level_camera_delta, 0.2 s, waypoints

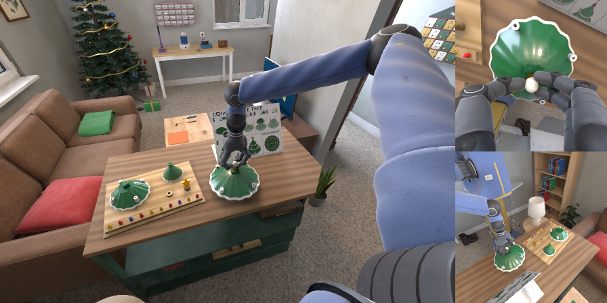R 32 637 641, 0 100 0, 84 0 54, 11, tips 0 -20 158, 15 13 160, -15 14 160. Camera 780, 0 65 76, 100 0 0

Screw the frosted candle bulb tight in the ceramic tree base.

R498500500500550499489t500506497i500494497m500495498
